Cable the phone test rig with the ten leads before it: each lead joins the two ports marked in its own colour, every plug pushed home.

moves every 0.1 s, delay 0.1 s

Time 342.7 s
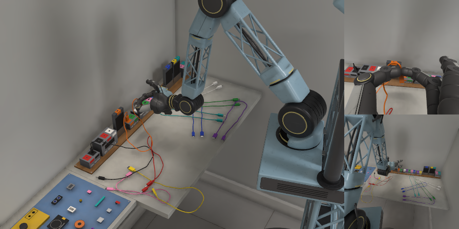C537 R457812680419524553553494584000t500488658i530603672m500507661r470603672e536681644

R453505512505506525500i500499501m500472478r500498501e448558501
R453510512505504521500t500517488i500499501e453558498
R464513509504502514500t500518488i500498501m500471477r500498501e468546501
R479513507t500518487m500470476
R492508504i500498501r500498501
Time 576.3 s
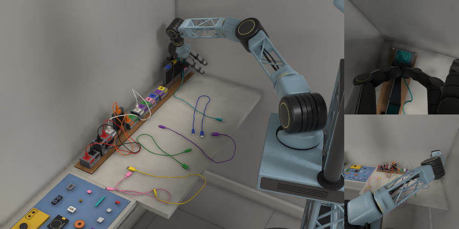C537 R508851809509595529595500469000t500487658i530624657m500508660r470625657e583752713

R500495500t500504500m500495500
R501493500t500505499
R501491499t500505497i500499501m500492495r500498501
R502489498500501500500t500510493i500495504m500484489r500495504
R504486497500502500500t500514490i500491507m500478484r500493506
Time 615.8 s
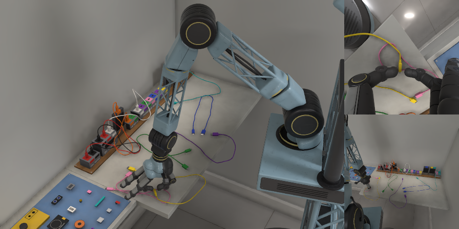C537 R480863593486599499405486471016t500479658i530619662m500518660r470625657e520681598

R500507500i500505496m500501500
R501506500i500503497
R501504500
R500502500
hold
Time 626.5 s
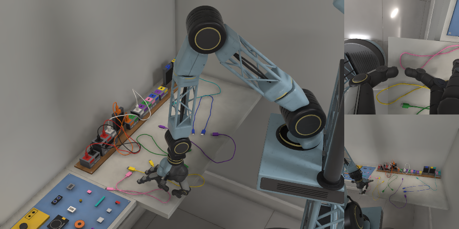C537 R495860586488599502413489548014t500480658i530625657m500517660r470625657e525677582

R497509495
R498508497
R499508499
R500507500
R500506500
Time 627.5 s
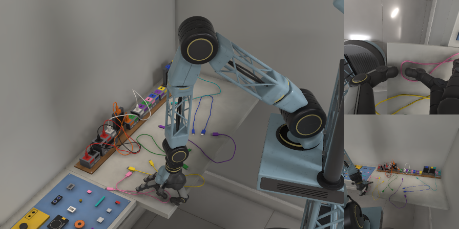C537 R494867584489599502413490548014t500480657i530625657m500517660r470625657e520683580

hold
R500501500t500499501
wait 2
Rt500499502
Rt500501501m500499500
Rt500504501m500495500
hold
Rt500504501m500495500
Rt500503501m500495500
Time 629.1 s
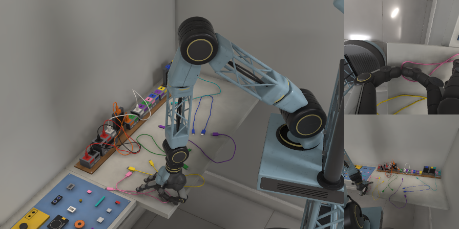C537 R494867584489599502413490548000t500488658i530625657m500508661r470625657e520683580

R500490500t500505500m500495499
R500484501t500506499
R499475501t500501498m500496497
R497466501t500505496i500497502m500490494r500497503
R496462501t500501498i500498502m500498497r500498502
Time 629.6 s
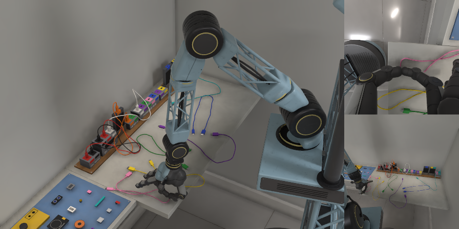C537 R494858584489599502413489548000t500489659i530625657m500508662r470625657e528674582

R495462502t500502498m500498497
R493463503i500499501r500499501
R492462503i500496503m500496497r500497502
R491462505499500499500i500493506r500496503e528479523
R490463504499499499500i500493505r500495504e526482524
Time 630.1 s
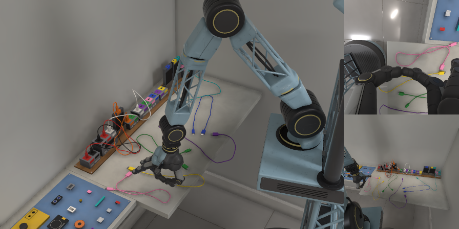C537 R491838585489599502413489548000t500490658i530620660m500509661r470621660e544660590

R488464506i500493505r500492506
R487465505500499499500i500494504
R486465506499499498500r500494504
R485465507499499498500m500497498
R484466508499499499500r500498501
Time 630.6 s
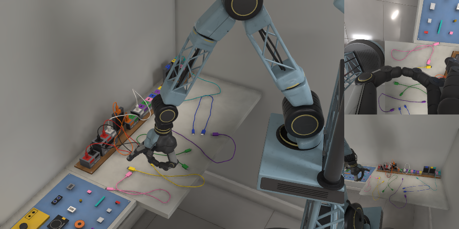C537 R484819588491600501412492547000t500490658i530612667m500509661r470612667e556653598

R483466507500499499500t500501499i500499501
R482467508500499499500
R481468510499499499500
R481469510499498499500
R480469511t500501499
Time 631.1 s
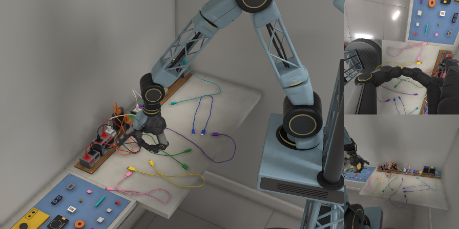C537 R475802592493600499411494545000t500489658i530611668m500509661r470610668e562650601

R480469510500499499500
R482468511
R484467511500499499500t500501499m500498498
R486465510499499499500
R489465508
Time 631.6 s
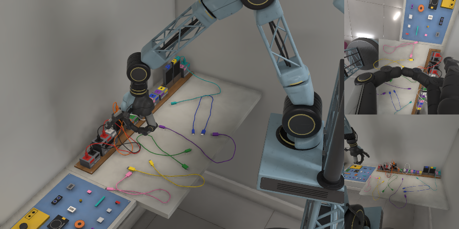C537 R465785598494600499410495543000t500489658i530611668m500509660r470610668e566649603

R491464508500500499500
R494463507
R496462506
R498464505
R499467503
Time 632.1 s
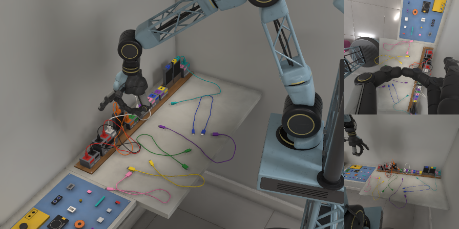C537 R461765601495600498410496543000t500489657i530611668m500509660r470610668e571647602

R500476502t500500499
R501485501
hold
R500498500
R500500500
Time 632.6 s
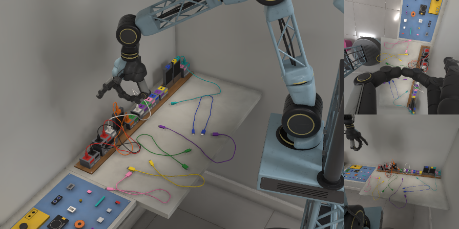C537 R461756602495600498410496543000t500489657i530611668m500509660r470610668e574646601

Rt500501500
hold
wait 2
R505510498t500500499i500501499m500499499r500501499
R512522496t500496500i500506495m500504500r500507496
R519540493t500491500i500512491m500509500r500512491
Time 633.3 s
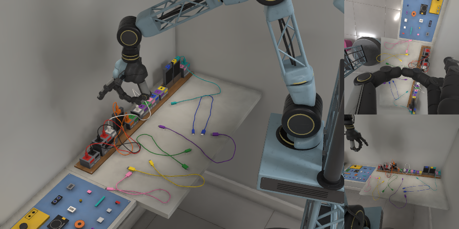C537 R464761601495600498410497543000t500488657i530612667m500510660r470613666e574646601

R523553492t500490501i500512491m500510501r500512491
R525562491i500508493r500506495
R525563491500501500500t500497500m500503500
R525563490500504501500t500499500r500503497
R525562491500506501500
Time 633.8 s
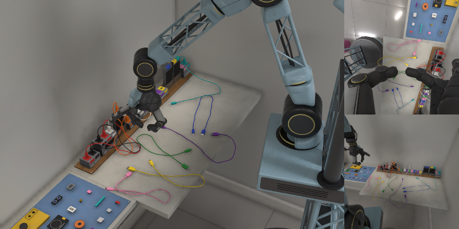C537 R476792597495600499411496545017t500479657i530624657m500519660r470624658e569647601

R525562491501507501500t500501501i500501500m500499500
R524563491501507501500
R523563490501508502500
R522563491500508502500t500501500m500499500
R522564491500508502500
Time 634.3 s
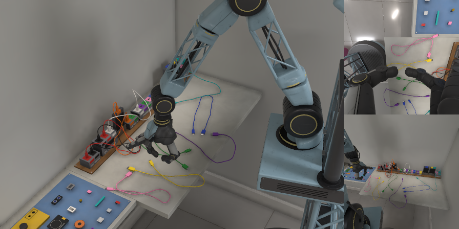C537 R489825592493600501418494557015t500480658i530625657m500518660r470625657e552655598

R521564492500508501500
R518561492501506501500
R515556494501504501500
R510542496
R504526499
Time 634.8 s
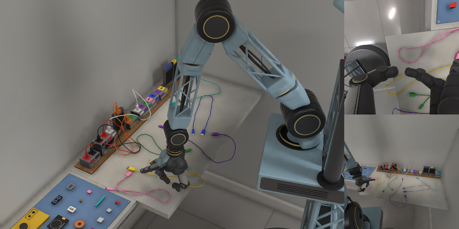C537 R498855589492600502424493564015t500480658i530625657m500518660r470625657e529672587

R501511500
hold
R500500500
hold
hold
hold
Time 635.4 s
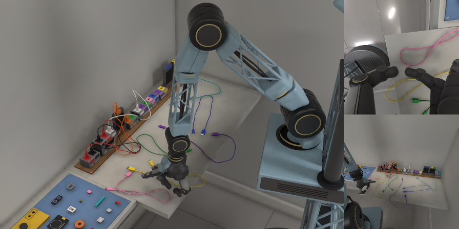C537 R498858589492600503424492564015t500480658i530625657m500518660r470625657e527674586

hold
R498503497500499500500
R496506494500497500500
R494508493500497500500
R495508493500497500500
R496509494500497500500
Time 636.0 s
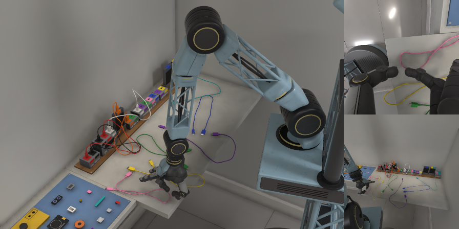C537 R496861586492600502421492561015t500480658i530625657m500518660r470625657e524677584

R496509495500497500500
R497508497
R499507499
R500506500
R500506500
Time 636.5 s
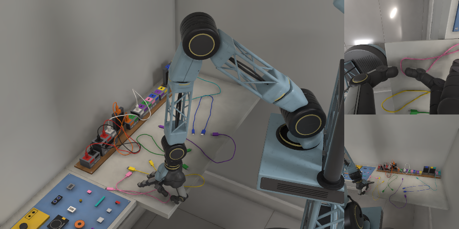C537 R495865585492600502420492559015t500480658i530625657m500518660r470625657e521681582

R500505500
R500505500
R500504500
R500503500
R500502500
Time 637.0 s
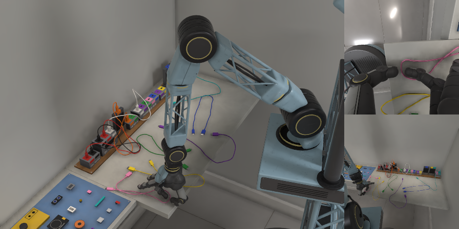C537 R495867585492600502420492559014t500480657i530625657m500518660r470625657e519683582

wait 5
Rt500500501m500498500
Rt500503501m500495500
hold
Rt500504501m500495500
Rt500503501m500495500
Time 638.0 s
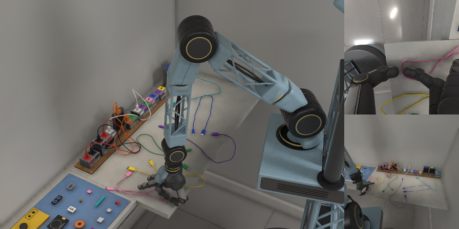C537 R495867585492600502420493559007t500483657i530625657m500513660r470625657e519683582

Rt500503501m500495500
Rt500503501m500495500
Rt500504501m500496500
Rm500495500
R499499501t500504500m500495499
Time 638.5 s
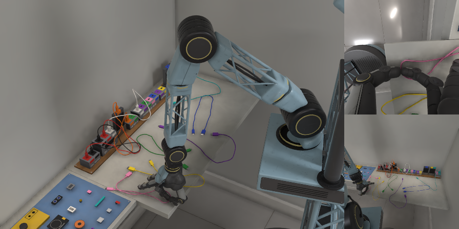C537 R495867584492600502420492559000t500487658i530625657m500508661r470625657e519683582

R499496501t500504500m500495499
R500493500t500505500
R501490499t500503498i500499501m500493496r500499501
R501485499t500508494i500496503m500484490r500494505
R500480500t500513490i500492506m500476483r500493506
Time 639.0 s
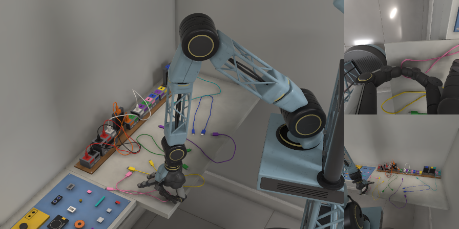C537 R495865585492600502420492559000t500489659i530625657m500507662r470625657e521681582

R499478500t500515490i500492506m500475482r500492506
R499480500i500492506r500492506
R498485500i500492506r500492506
R499491500i500492505r500492505
R499496500i500492505r500492505
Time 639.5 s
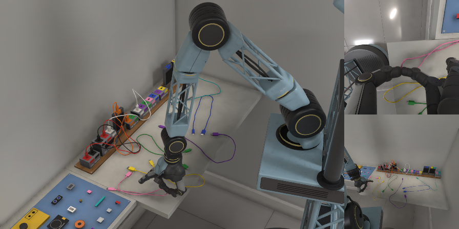C537 R494854584492600502420492559000t500489659i530612667m500507662r470612667e529672584

Ri500492505r500492505
Ri500492505r500492505
Ri500492505r500492505
Ri500493504r500493504
hold
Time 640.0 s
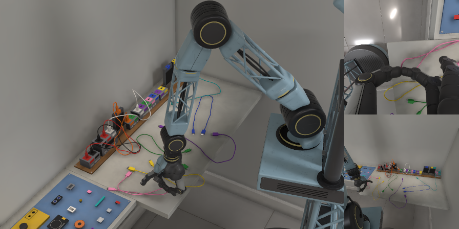C537 R494854584492600502420492559000t500489659i530600674m500507662r470600674e530672585

Ri500498501r500498501
Ri500499500
Rr500499500
Ri500499500
R500499500i500498500r500499500
R500493500r500498500
R499485501
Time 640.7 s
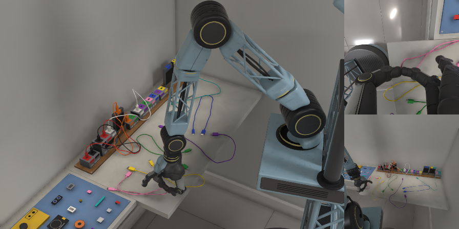C537 R494853584492600502420492559000t500489659i530594676m500507662r470595676e530671585

R497473502
R494465502e528477515
R492461503500499500500e530476517
R490462504
R488462504
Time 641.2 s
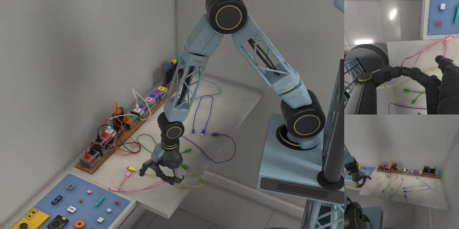C537 R490835585491600502419492558000t500489659i530594676m500507662r470594676e544660591

R487463506500498499500
R486463507499497499500
R485464507499497499500
R484464507500497499500
R483465507500496499500
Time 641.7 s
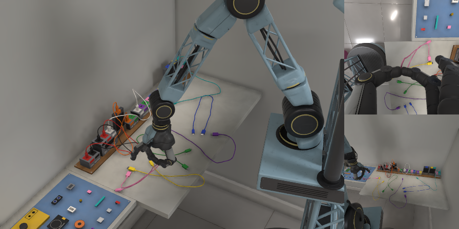C537 R483816589493600501416493555000t500489659i530594676m500507662r470594676e556653597

R481465509500496499500
R480467510499496499500
R479467510499497499500
R479468510500497499500
R480468511500496499500
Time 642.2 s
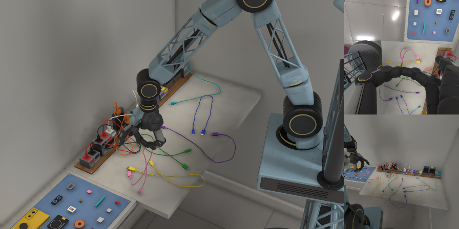C537 R472798593494600500413495549000t500489659i530594676m500507662r470594676e562650600

R481467512500496500500
R483465512499497500500
R485464510499497499500
R488464509500498499500
R490463508500498500500
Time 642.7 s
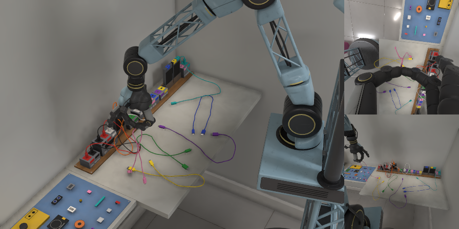C537 R464780599495600498410496544000t500489659i530594676m500507662r470594676e566649602

R493462507
R495461506
R497463505
R499466504
R501474502
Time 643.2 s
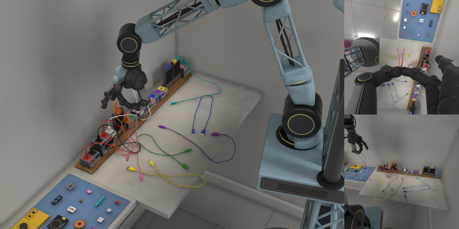C537 R461760602495600498410496543000t500489659i530594676m500507662r470594676e573646601

R501484501
R500493500
hold
hold
hold
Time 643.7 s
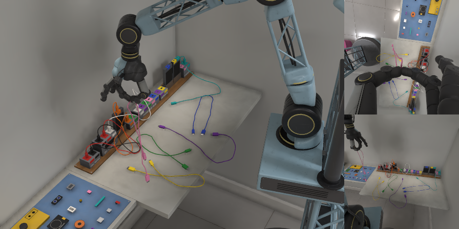C537 R461756602495600498410496543000t500489659i530594676m500507662r470594676e574646601

hold
hold
hold
hold
hold
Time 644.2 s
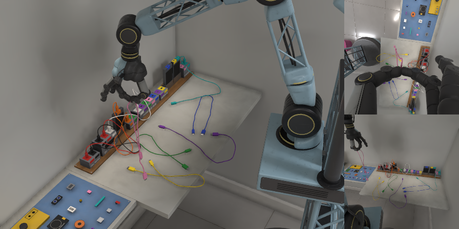C537 R461756602495600498410496543000t500489659i530594676m500507662r470594676e574646601

hold
hold
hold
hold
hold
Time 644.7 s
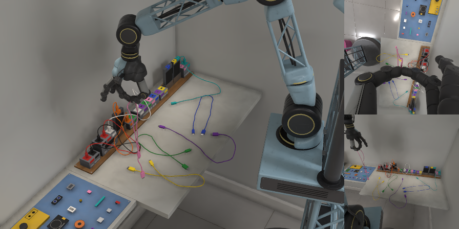C537 R461756602495600498410496543000t500489659i530594676m500507662r470594676e574646601

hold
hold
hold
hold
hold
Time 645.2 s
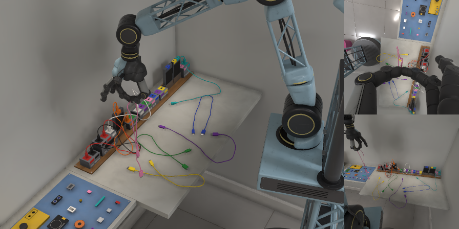C537 R461756602495600498410496543000t500489659i530594676m500507662r470594676e574646601

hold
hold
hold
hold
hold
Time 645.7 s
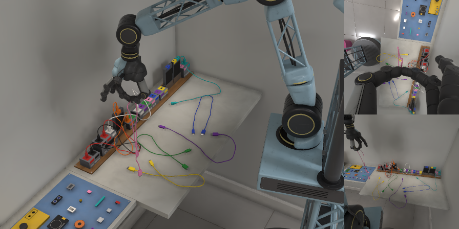C537 R461756602495600498410496543000t500489659i530594676m500507662r470594676e574646601

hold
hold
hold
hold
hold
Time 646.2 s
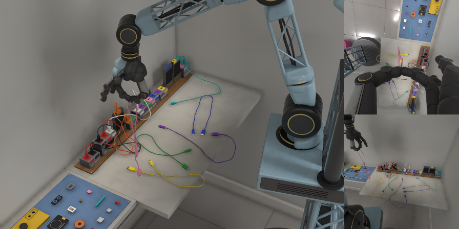C537 R461756602495600498410496543000t500489659i530594676m500507662r470594676e574646601

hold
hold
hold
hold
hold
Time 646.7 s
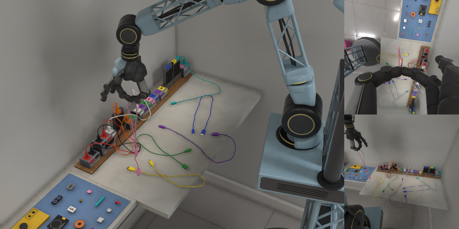C537 R461756602495600498410496543000t500489659i530594676m500507662r470594676e574646601

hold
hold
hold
R507499505
R514499510
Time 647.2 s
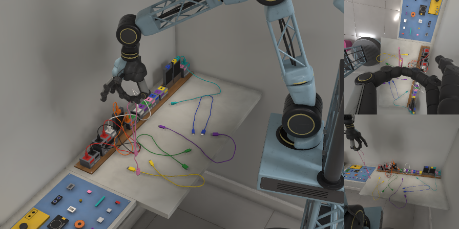C537 R462756602495600498410496543000t500489659i530594676m500507662r470594676e575645601

R524498517
R530498522500500499500
R533498525
R533499526
R533499527
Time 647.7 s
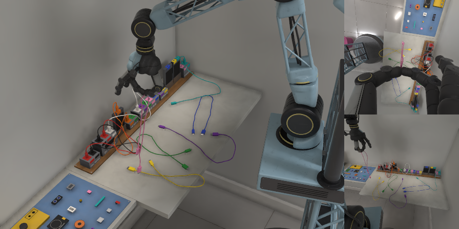C537 R477755614495600498410496543000t500489659i530594676m500507662r470594676e587642600

R532499527
R532499527
R532500528501500500500
R532500527
R532500528
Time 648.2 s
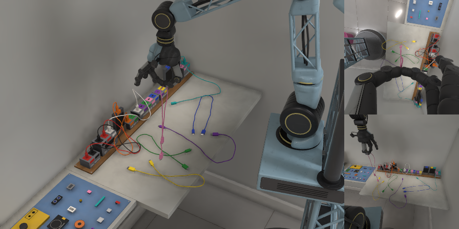C537 R494755628494600498410496543000t500489659i530594676m500507662r470594676e600640598

R531500528
R531500529
R531500528
R531501529501500500500
R530501529
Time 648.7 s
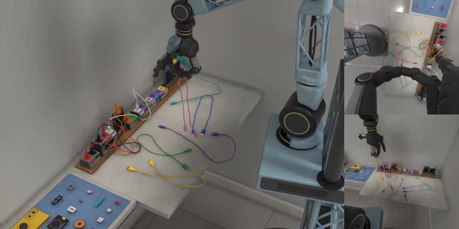C537 R510755643494600499410495543000t500489659i530594676m500507662r470594676e609639595

R530500530
R530500530
R529501530500500500500
R529501530
R528501531501500500500
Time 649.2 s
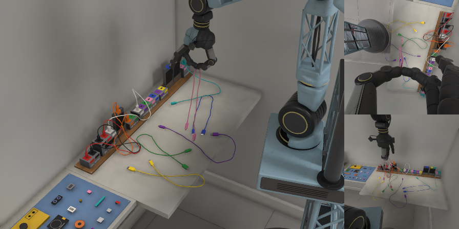C537 R525756659493600498410494542000t500489659i530594676m500507662r470594676e613639594

R528502531
R528502531
R528502532
R527501532501500500500
R526502533
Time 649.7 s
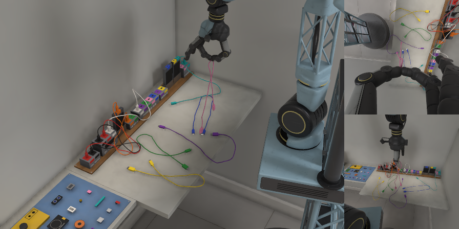C537 R540757676493600499410494542000t500489659i530594676m500507662r470594676e614639596

R525502533
R524503534
R524504534
R523507533
R522512532
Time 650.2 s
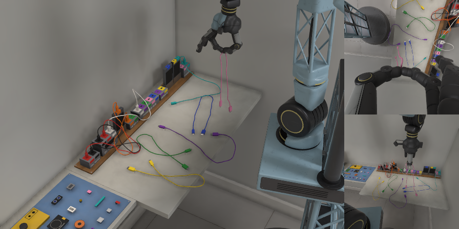C537 R553759694492600499410493542000t500489659i530594676m500507662r470594676e609639602

R519520530
R515526527
R510530522
R506530517
R503524511
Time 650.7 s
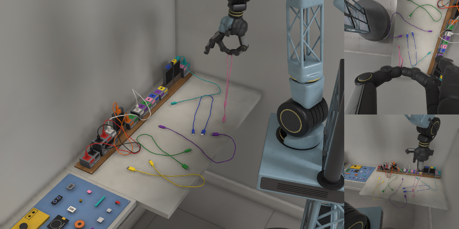C537 R560772707493600499410494542000t500489659i530594676m500507662r470594676e600641614

R501515506
R500507502
R500501500500500501500
hold
hold
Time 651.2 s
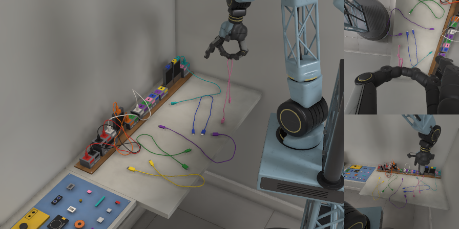C537 R560776708492600499410493542000t500489659i530594676m500507662r470594676e598642617

R500500500
hold
hold
hold
hold
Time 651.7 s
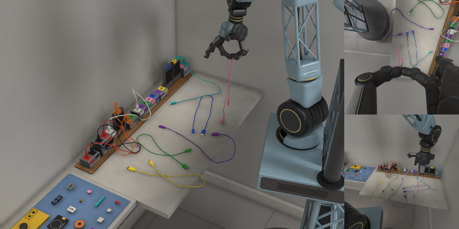C537 R560776708492600499410493542000t500489659i530594676m500507662r470594676e598642617

hold
hold
hold
hold
hold
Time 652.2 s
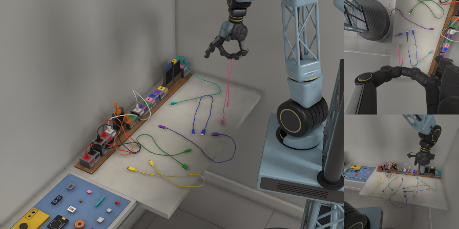C537 R560776708492600499410493542000t500489659i530594676m500507662r470594676e598642617

hold
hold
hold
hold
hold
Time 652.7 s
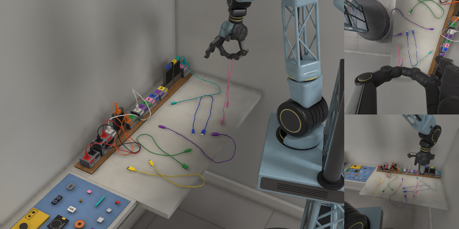C537 R560776708492600499410493542000t500489659i530594676m500507662r470594676e598642617

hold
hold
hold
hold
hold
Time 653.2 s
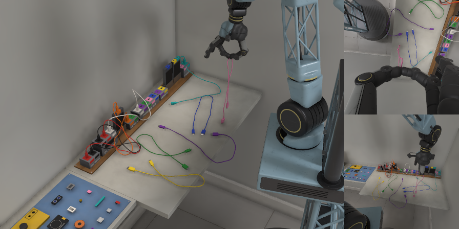C537 R560776708492600499410493542000t500489659i530594676m500507662r470594676e598642617

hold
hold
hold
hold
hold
